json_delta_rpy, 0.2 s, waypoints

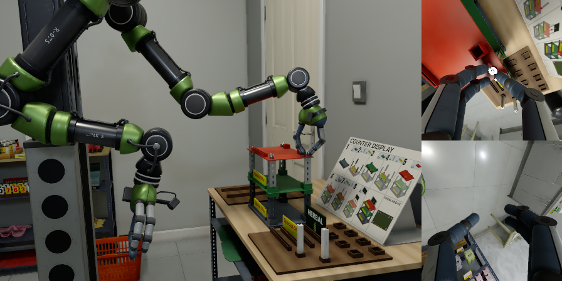R 80 -315 144, -18 -64 -75, 28 -76 58, 42, tips 0 -30 145, 12 29 146, -12 29 147. L 648 50 260, -13 12 -98, 75 -64 -18, 10, tips 0 16 146, 12 -15 147, -12 -9 147. Base. Camera 104 -1070 474, 19 97 -14, 98 -20 -3

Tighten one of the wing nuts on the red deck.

{"right": {"position": {"x": 0.1, "y": -0.5, "z": -0.2}, "rotation": {"roll": 0.2, "pitch": -0.1, "yaw": -0.4}, "thumb": {"thumb_x": 0.0, "thumb_y": -0.1, "thumb_z": 0.0}, "index": {"index_x": 0.0, "index_y": -0.3, "index_z": -0.1}, "middle": {"middle_x": 0.0, "middle_y": 0.1, "middle_z": -0.1}}, "left": {"position": {"x": -0.4, "y": 0.5, "z": -1.0}, "rotation": {"roll": 0.0, "pitch": 0.1, "yaw": -7.5}, "grip": 0.02, "thumb": {"thumb_x": 0.0, "thumb_y": -7.0, "thumb_z": -2.0}, "index": {"index_x": 0.0, "index_y": 6.0, "index_z": -2.0}, "middle": {"middle_x": 0.0, "middle_y": 3.0, "middle_z": -2.0}}, "base": {"forward": -0.4, "left": 0.0, "turn_left": 0.0}}
